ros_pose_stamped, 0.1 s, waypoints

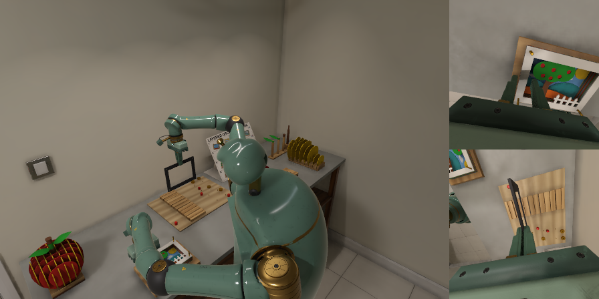R 346 -539 301, -3 5 -100, 61 -79 -6, 2. L 487 -117 73, 1 1 -100, -80 -60 -1, 28. Base. Camera 258 685 952, -10 -89 -44, -99 13 -2
right_pose: {position: {x: 0.3465, y: -0.5386, z: 0.3009}, orientation: {x: -0.947, y: -0.320, z: 0.007, w: 0.027}}
right_gripper: {position: 0.0024}
left_pose: {position: {x: 0.4865, y: -0.1174, z: 0.0734}, orientation: {x: -0.893, y: 0.450, z: 0.000, w: 0.006}}
left_gripper: {position: 0.0279}
base: {forward: 0.0000, left: 0.0000, turn_left: 0.000}

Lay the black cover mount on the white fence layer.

right_pose: {position: {x: 0.3534, y: -0.4890, z: 0.2982}, orientation: {x: -0.941, y: -0.312, z: 0.046, w: 0.124}}
right_gripper: {position: 0.0004}
left_pose: {position: {x: 0.4752, y: -0.1257, z: 0.1329}, orientation: {x: -0.893, y: 0.450, z: -0.001, w: 0.002}}
base: {forward: 0.0002, left: -0.0003, turn_left: 0.001}
